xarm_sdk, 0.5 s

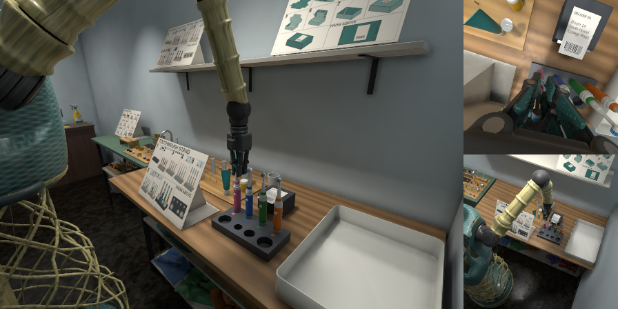R 608 -466 1009, 0 0 -100, -8 -100 0, 11. Base. Camera 7 -945 1335, 72 62 -32, 65 -76 -2
arm.set_servo_cartesian([608.4, -465.5, 1009.3, 180.0, 0.1, -4.8])
arm.set_gripper_position(83)
base.move(0.0, 0.0, 0.0)

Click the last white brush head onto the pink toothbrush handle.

arm.set_servo_cartesian([609.5, -465.9, 999.3, 180.0, -0.3, -4.8])
arm.set_gripper_position(1)
